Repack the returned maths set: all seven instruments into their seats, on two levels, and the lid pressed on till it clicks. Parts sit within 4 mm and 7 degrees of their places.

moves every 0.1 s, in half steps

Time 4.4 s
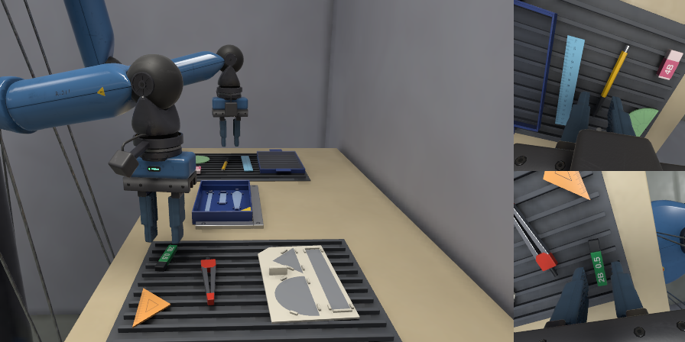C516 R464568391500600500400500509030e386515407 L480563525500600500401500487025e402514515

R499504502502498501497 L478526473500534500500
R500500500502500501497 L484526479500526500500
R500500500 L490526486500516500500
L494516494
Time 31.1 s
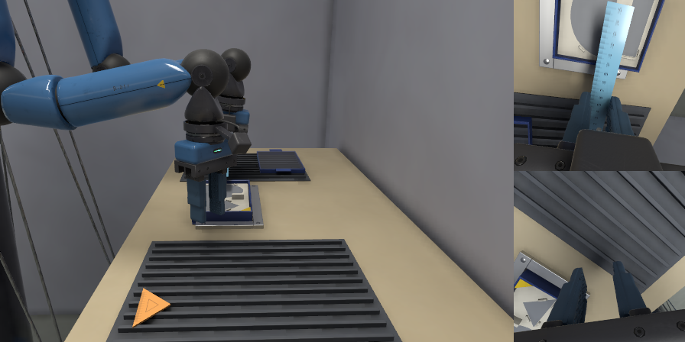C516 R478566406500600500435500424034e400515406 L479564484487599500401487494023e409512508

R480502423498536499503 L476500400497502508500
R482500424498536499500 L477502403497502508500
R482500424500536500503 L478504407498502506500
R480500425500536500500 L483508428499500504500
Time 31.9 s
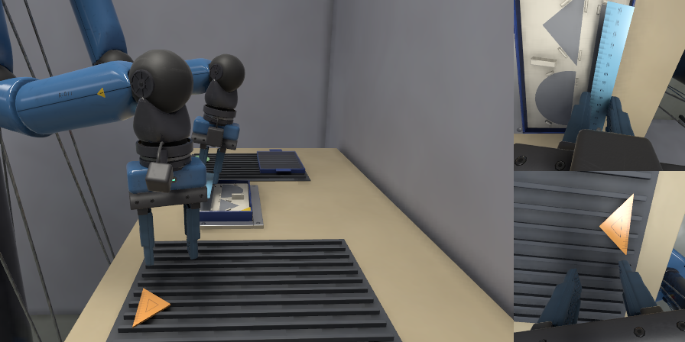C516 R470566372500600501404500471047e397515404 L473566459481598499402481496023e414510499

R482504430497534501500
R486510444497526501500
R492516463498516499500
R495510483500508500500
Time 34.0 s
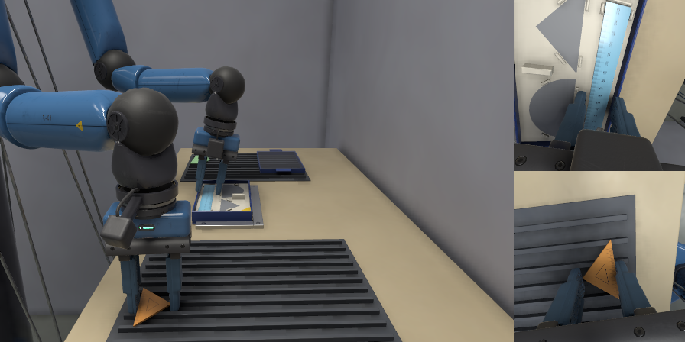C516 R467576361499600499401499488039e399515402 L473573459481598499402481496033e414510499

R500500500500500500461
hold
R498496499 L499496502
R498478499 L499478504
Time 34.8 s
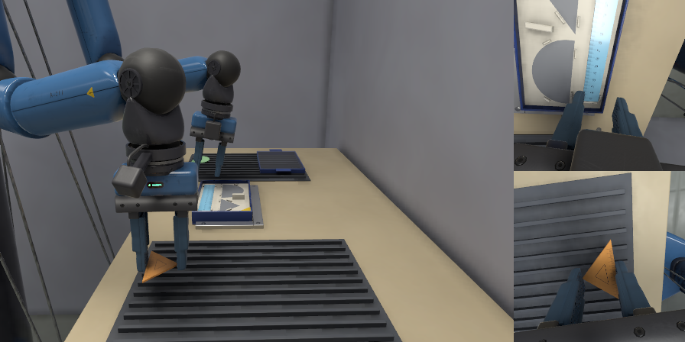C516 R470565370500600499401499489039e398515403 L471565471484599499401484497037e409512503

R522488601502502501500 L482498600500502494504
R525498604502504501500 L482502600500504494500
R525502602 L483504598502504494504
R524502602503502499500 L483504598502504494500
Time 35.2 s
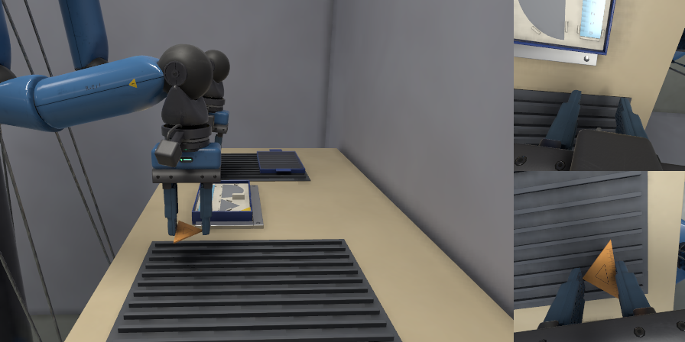C516 R475564393499600499400499491039e397515405 L467565493488599499401488500045e397514511

R524502602503504499500 L484504598502502494503
R524500602 L484504600503502492500
R525500604501502498500 L481504602501504492504
R525500604501502498500 L482504600500504494500
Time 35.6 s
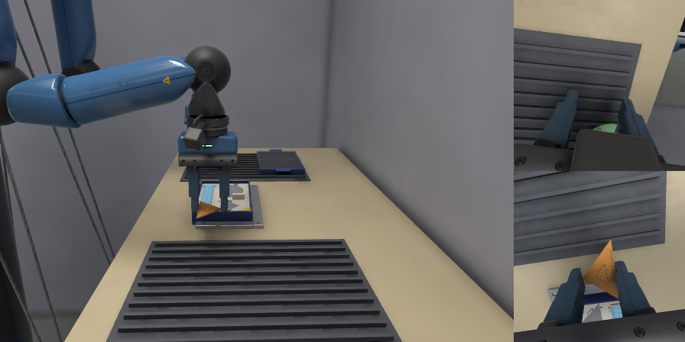C516 R480565416500600498400500493039e400515406 L463566515494600499400494502052e387515513

R523500603503502499500 L484504598502502494504
R525502602503504499500 L484504598502502494500
R524506595 L485506592502504494500
R518510574502502501500 L489512568502502494500
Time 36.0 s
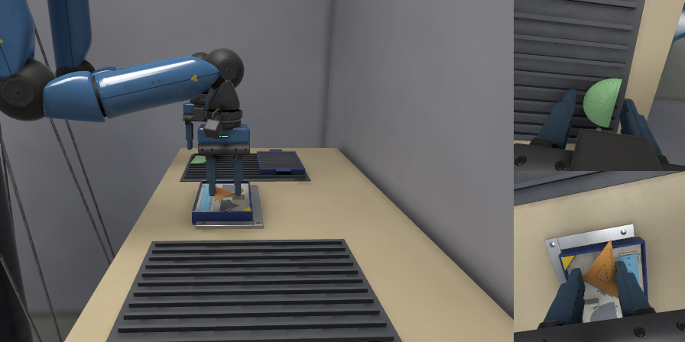C516 R485565437500600499400500495039e408513410 L459567536498600499400498504056e384515512

R511514546 L494516542
R505510521 L497512520
L500504506
hold
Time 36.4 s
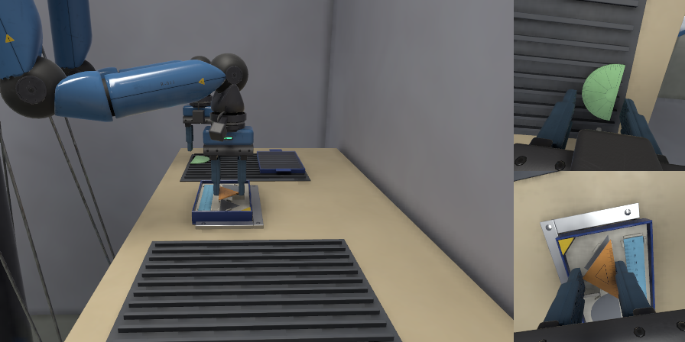C516 R486567441500600500400500496039e411513412 L459569540499600500400499504056e384515512

R500500500
L500500500
R501508503 L498512499
R501518503 L498522499500502500500
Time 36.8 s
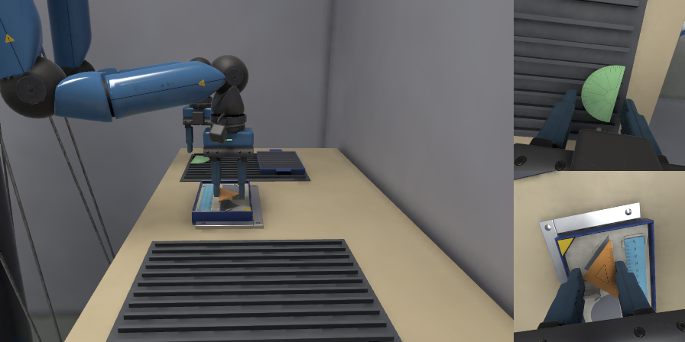C516 R486569441500600500400500496039e411513412 L458571540499600500400499504056e384515512

R502522501 L498524499
R503520499 L501522498
R500518500 L501520498
R500514500 L500514500
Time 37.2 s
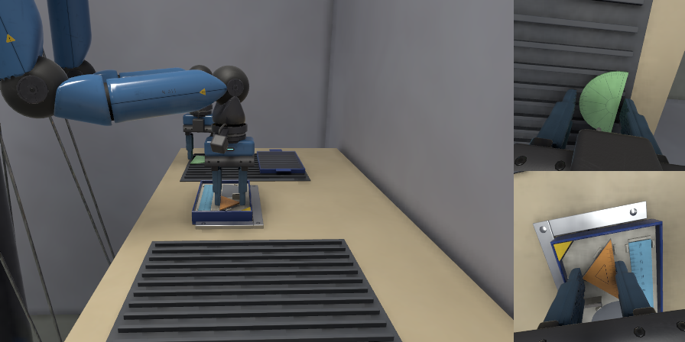C516 R486573442500600500400500496039e412513413 L458576539499600500400499505056e384515512

hold
R500500500 L500502500
R500498500500500500510 L500500500500500500460
R498500499500500500506 L500500500500500500460
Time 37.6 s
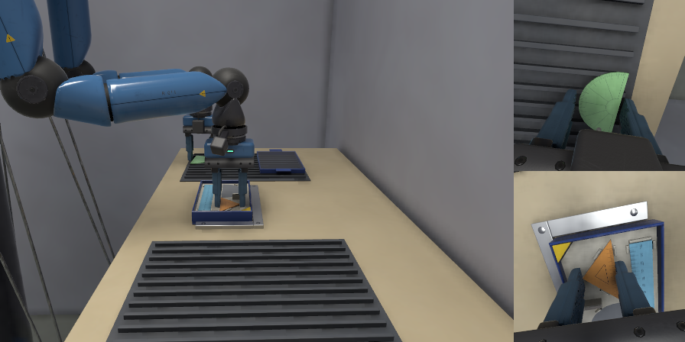C516 R486574441500600500400500496039e412513413 L458576540499600500400499505056e384515512

L500500500500500500460
R500500500
L500500500500500500460
L498500499500500500490
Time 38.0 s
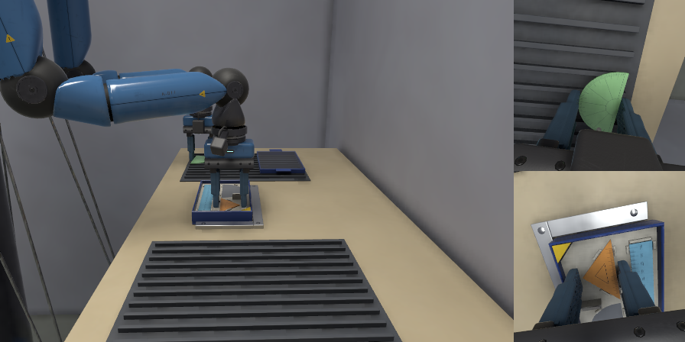C516 R486574441500600500400500496045e412513413 L458576540499600500400499505047e384515512

R500496500 L498496499500500500490
R500478500 L500478500500500500490
R497460497500500500505 L501458496
R488448481 L509446474500498500500
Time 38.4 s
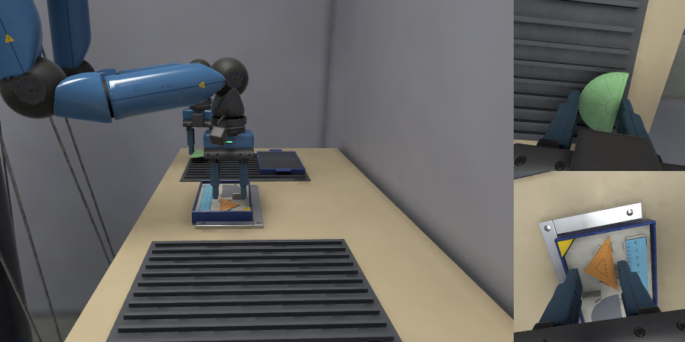C516 R486567441500600500400500496045e411513412 L459570538499600500400499504047e384515511

R476442460500500500513 L519448445
R463458436 L528468421500498500500
R456480421500500500521 L533488408
R451490417 L536498403498496499500
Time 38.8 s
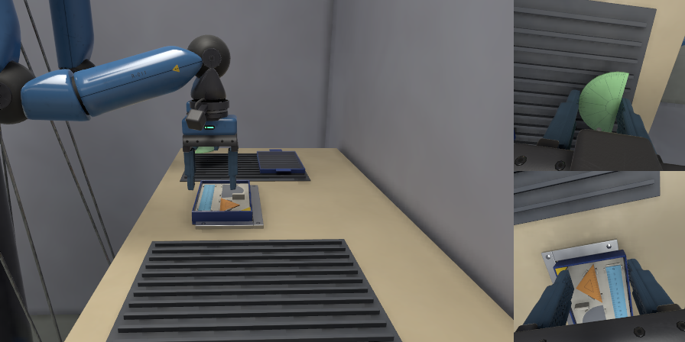C516 R477560426501600500400501496067e402514408 L465564521500600501400500503047e386515513

R451490417499500502508 L536500403
R453492418 L536500404498496499500
R451492417497500501509 L536500404
R451492417 L536500404498498499500
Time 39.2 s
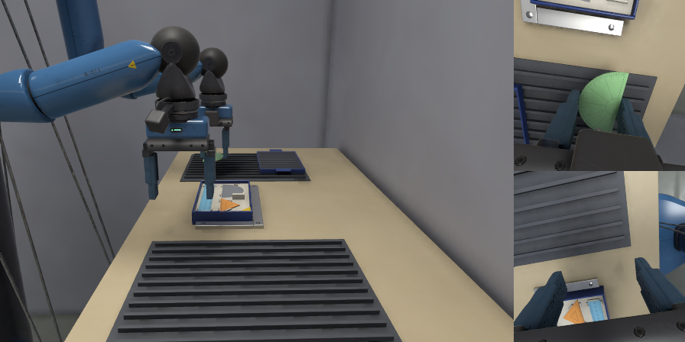C516 R467557408500600500400500496084e390515405 L473564499500600501400500500047e394515512

R451492415500500500508 L536500403498496499500
R453494418 L536500403
R455498423 L536500403498496499500
R467504442497500501500 L536502404
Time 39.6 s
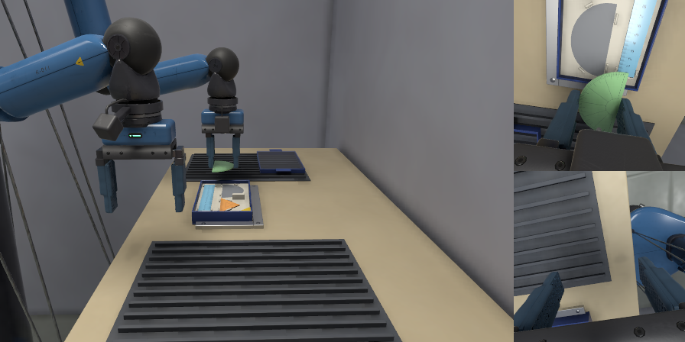C516 R457556391500600501400500496092e381514408 L481564478500600500400500497047e405513507

R479510463 L534504410498498499500
R489510483 L526510433
L517514459498498499500
R500500500 L507508481
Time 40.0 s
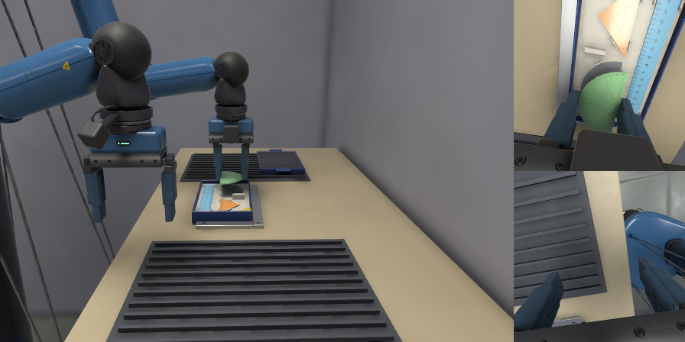C516 R455558387500600500400500496092e379514410 L486567465500600500400500496047e414510501

R500498500
L499500502
hold
L500504500
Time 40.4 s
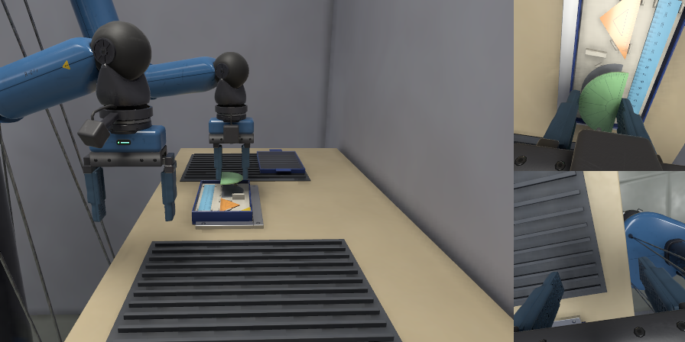C516 R455558387500600500400500496092e379514410 L486567464500600500400500496047e414510500

L501518498
L501530498
L502530501
L500524500500500500510
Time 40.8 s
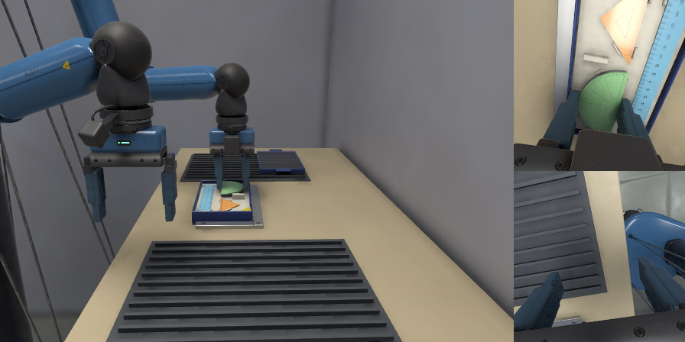C516 R455558387500600500400500496092e379514410 L486573464500600500400500496047e414510500

L500514500500500500504
hold
hold
L499496502
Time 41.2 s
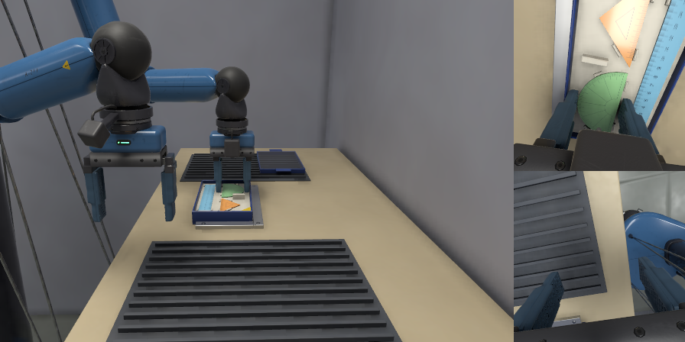C516 R455558387500600500400500496092e379514410 L486574464500600500400500496051e415510500

L501476503
L506458508
L527458533
L548470562
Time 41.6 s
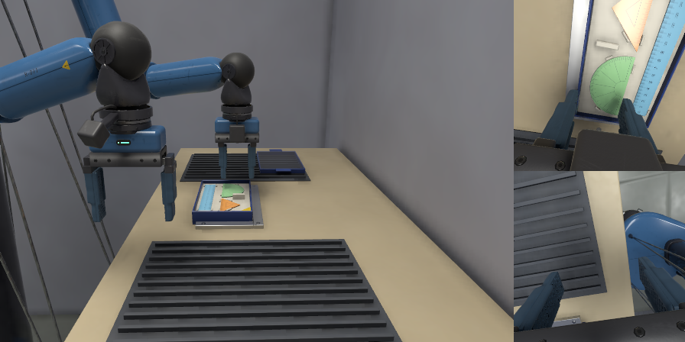C516 R455558387500600500400500496092e379514410 L490566469500600500400500496051e416510501

L562484577
L567496581
L567502581
L564502582503500499503
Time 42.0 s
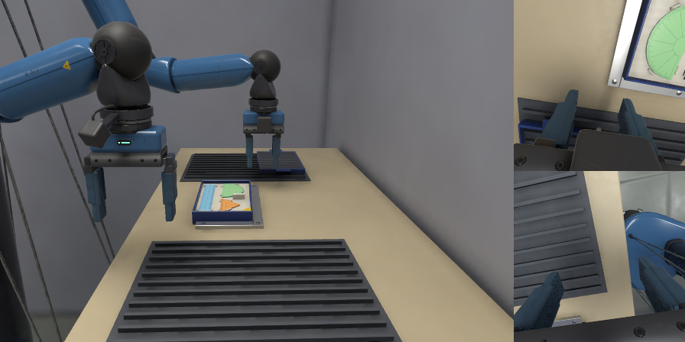C516 R455558387500600500400500496092e379514410 L505565488500600499400500496051e425507504

L563502580
L559506574
L543510558500500500500
L529514538
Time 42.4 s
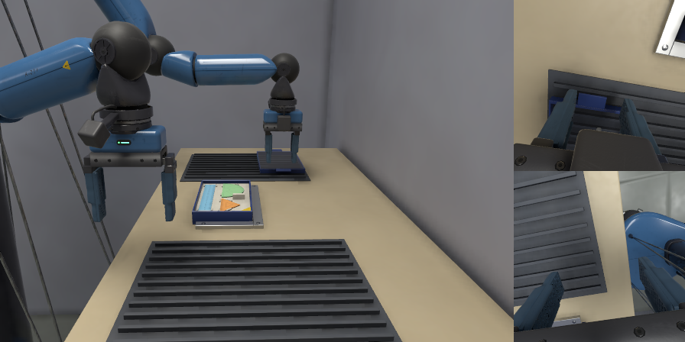C516 R455558387500600500400500496092e379514410 L516567502499600500400499496054e436501509

L514510515
L503502503
hold
hold
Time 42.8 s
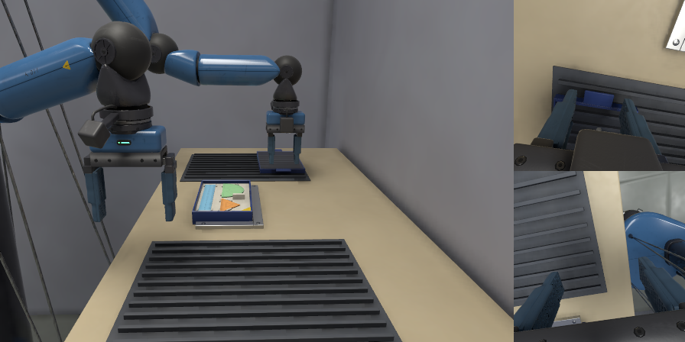C516 R455558387500600500400500496092e379514410 L517568503500600500400500496054e438500509

hold
L500516500
L500530500
L501528498
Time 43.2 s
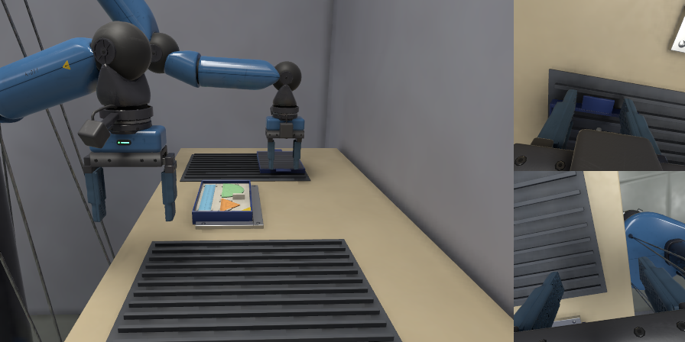C516 R455558387500600500400500496092e379514410 L517572503500600500400500496054e439500509

L501522498
L498512499
hold
hold
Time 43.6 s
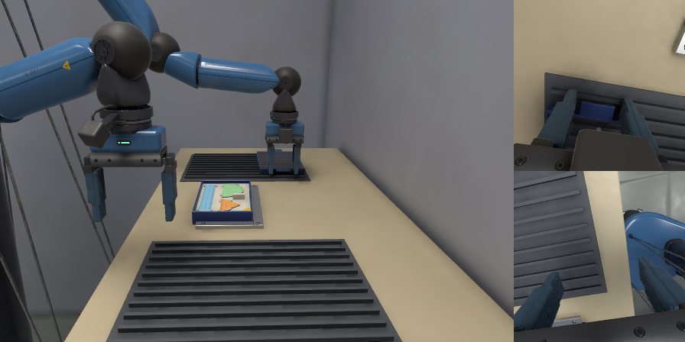C516 R455558387500600500400500496092e379514410 L517575503500600500400500496054e439499509

L500498500500500500460
L500500500500500500460
L502500501500500500460
hold
L500498500500500500460
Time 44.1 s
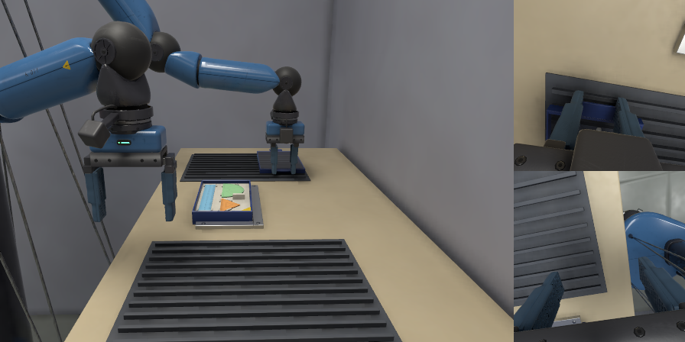C516 R455558387500600500400500496092e379514410 L517575503500600500400500496039e439499509

L498498499500500500490
L500496500500500500490
L500476500500500500490
L498454495
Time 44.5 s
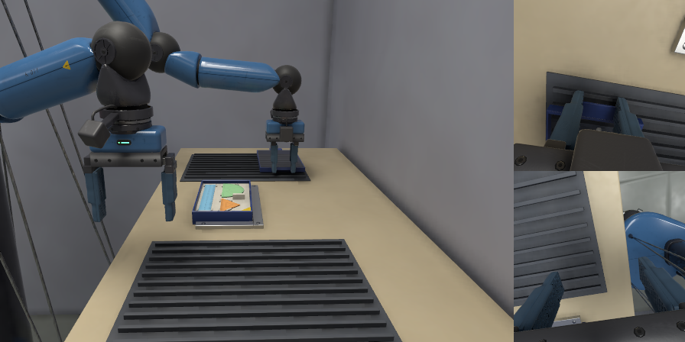C516 R455558387500600500400500496092e379514410 L517572503500600500400500496039e439499509

L483450464
L470458430
L459476411
L455490404500500500500
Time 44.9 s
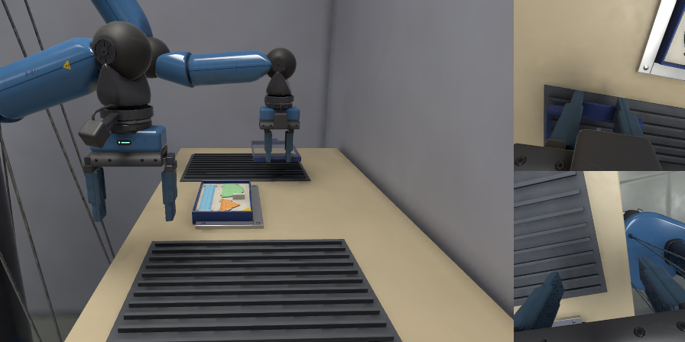C516 R455558387500600500400500496092e379514410 L512564490500600500400500496039e433503505

L457498400
L458500403
L458498403
L458498403
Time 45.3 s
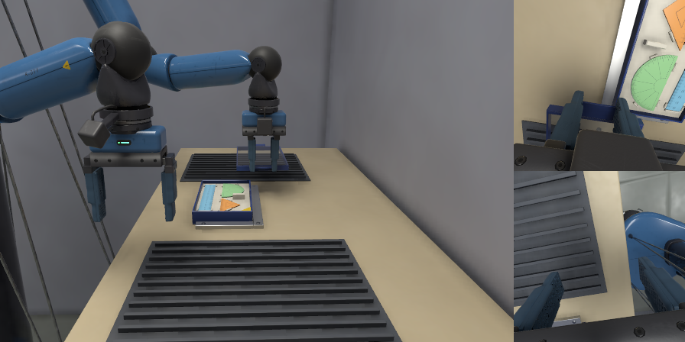C516 R455558387500600500400500496092e379514410 L502563468501600500400501496039e427505498

L458498403
L456498402
L456498402
L458498403
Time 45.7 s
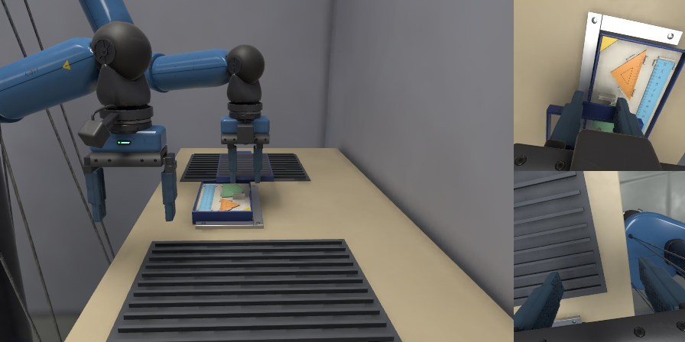C516 R455558387500600500400500496092e379514410 L492563446500600500400500496039e425504489

L459498405
L462500410
L470506430
L480512455
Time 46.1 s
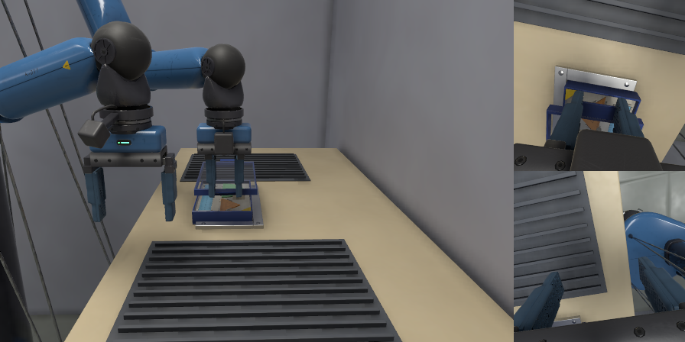C516 R455558387500600500400500496092e379514410 L484564427500600500400500496039e425501480

L490510480
hold
hold
hold
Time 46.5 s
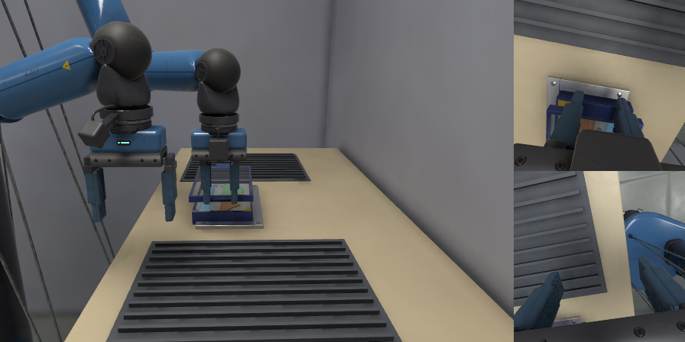C516 R455558387500600500400500496092e379514410 L483565424500600500400500496039e425500479

L502506501
L502512501502502501500
L502516501
L502516501
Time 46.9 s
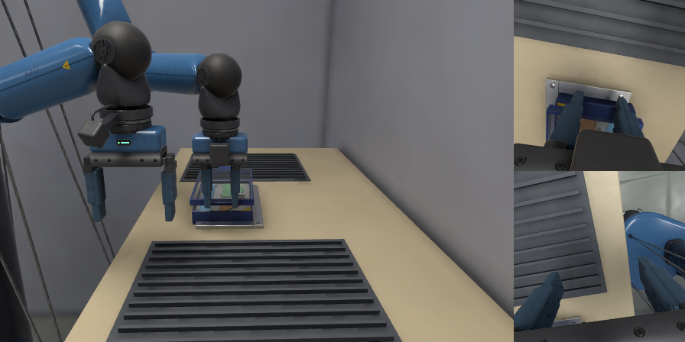C516 R455558387500600500400500496092e379514410 L483568424500600500400500497039e425499479

L500514500
L500510500
L500508500
L500508500500500500513
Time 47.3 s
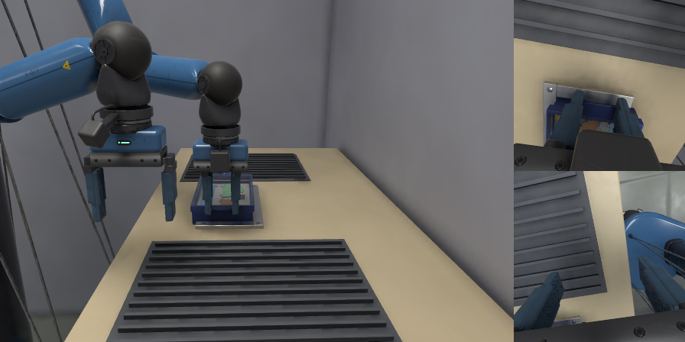C516 R455558387500600500400500496092e379514410 L483570424500600500400500497039e426499478

hold
hold
hold
L499496502
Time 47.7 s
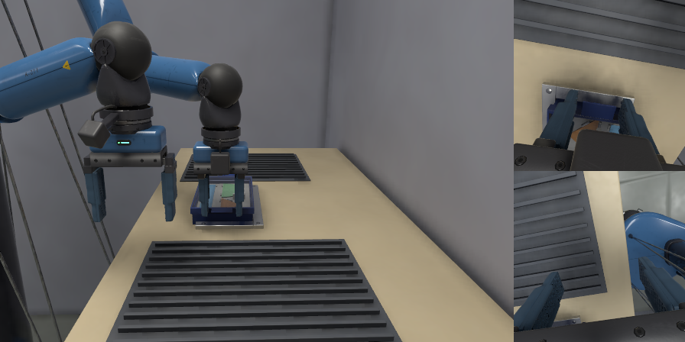C516 R455558387500600500400500496092e379514410 L483571424500600500400500497052e426499478

L498478506
L498464516
L498474552
L497492588
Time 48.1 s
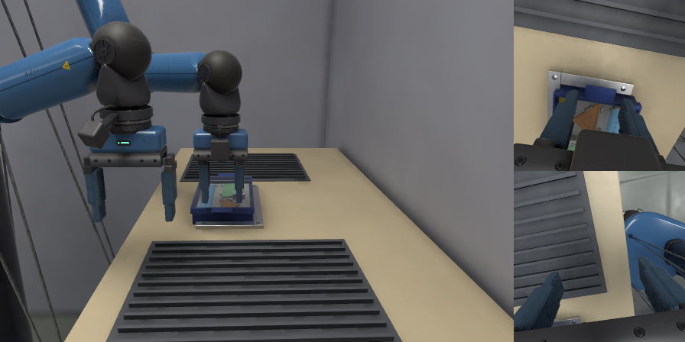C516 R455558387500600500400500496092e379514410 L483566430500600500400500497052e423502483

L496502602
L496506601
L496506577
L497504552
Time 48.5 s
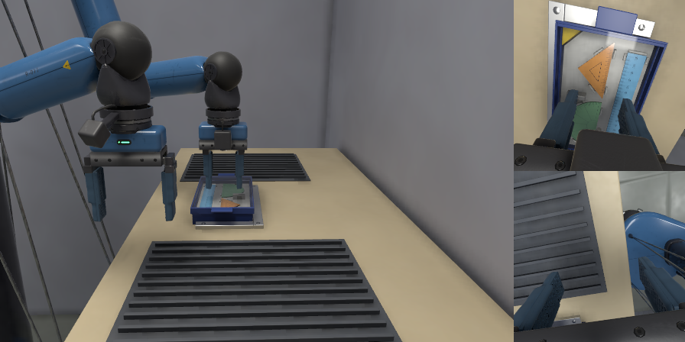C516 R455558388500600500400500496092e379514410 L482566451500600500400500497052e416509495

L500502525
hold
hold
hold
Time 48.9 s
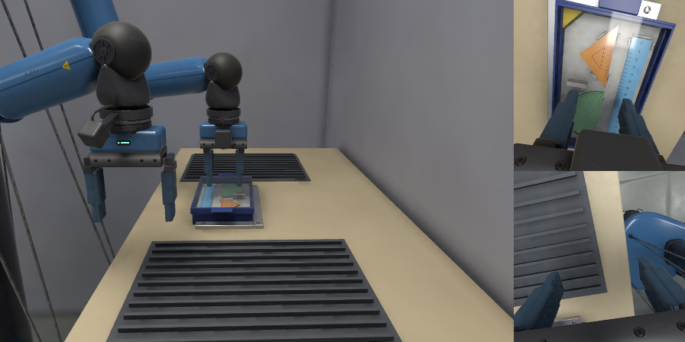C516 R455558387500600500400500496092e379514410 L482567454500600500400500497052e415509496

L499510502
L497520501
L497522501
L500516500
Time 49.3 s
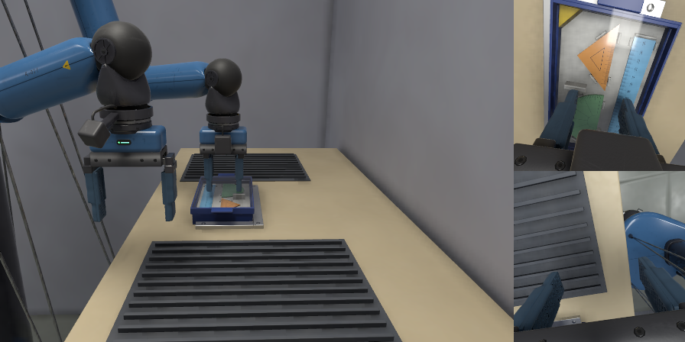C516 R455558387500600500400500496092e379514410 L482570454500600500400500497052e415509496

L500518500
L500524500500500500500
hold
hold
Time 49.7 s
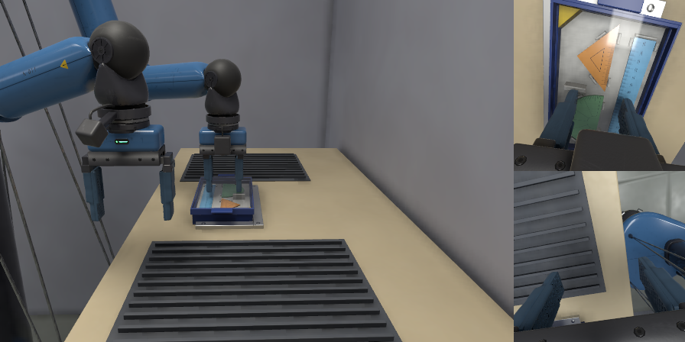C516 R454557387500600500400500496092e379513410 L482570454500600500400500497052e415509496

hold
L500504500
L499482502500500500508
L499448510
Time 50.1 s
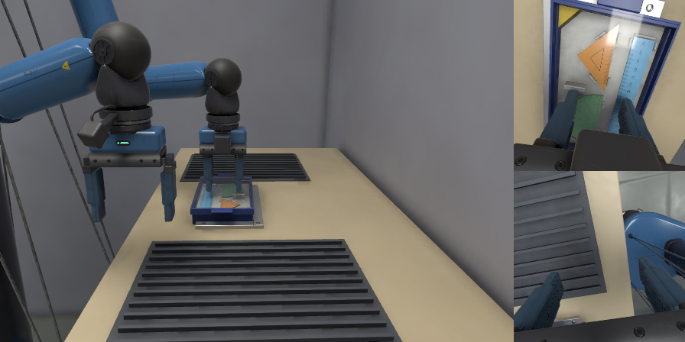C516 R455558387500600500400500496092e379514410 L482569454500600500400500497052e415510497

L496426524500500500531
L488436547
L484456564500500500531
L488474559
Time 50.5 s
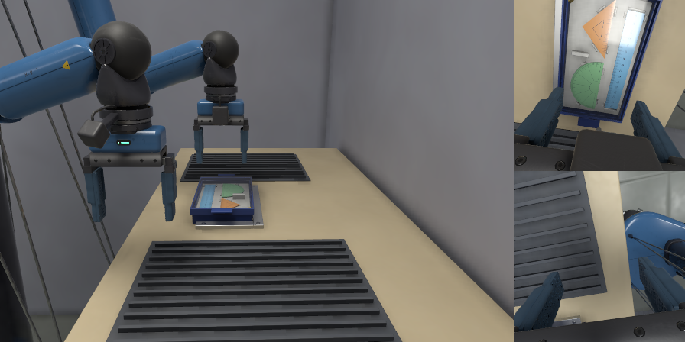C516 R455558387500600500400500496092e379514410 L480555463500600500400500497092e411511501

L492486540
L497494520
hold
hold
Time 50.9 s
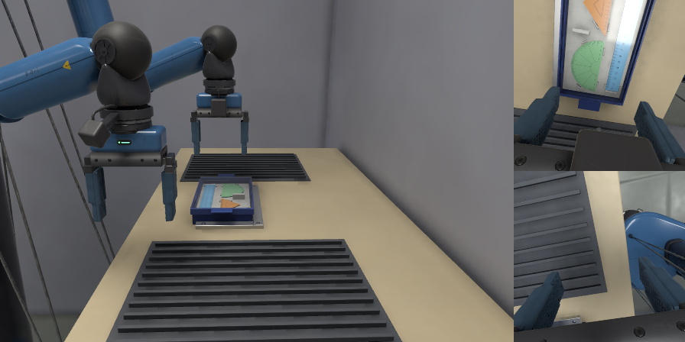C516 R455558387500600500400500496092e379514410 L479553469500600500400500497094e409512503

hold
hold
hold
hold
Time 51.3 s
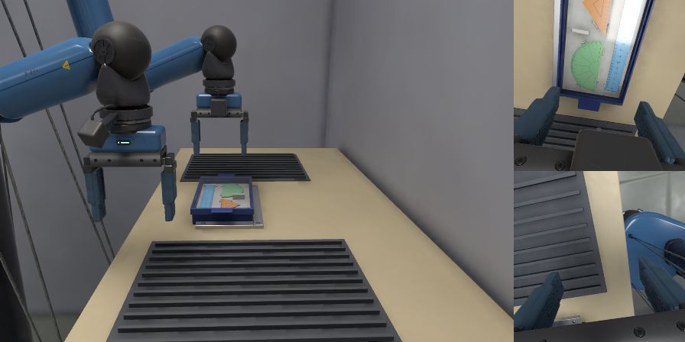C516 R455558387500600500400500496092e379514410 L479553469500600500400500497094e409512503

hold
hold
hold
hold
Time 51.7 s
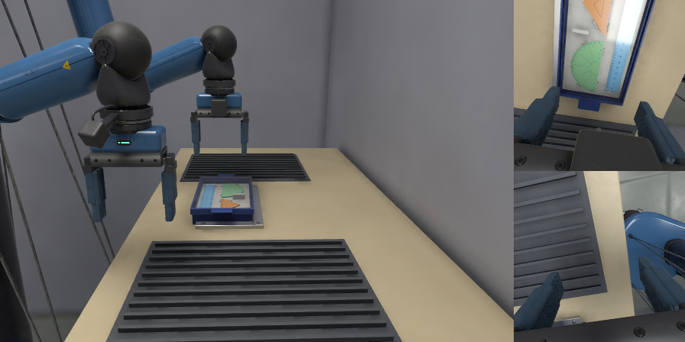C516 R455558387500600500400500496092e379514410 L479553469500600500400500497094e409512503

hold
hold
hold
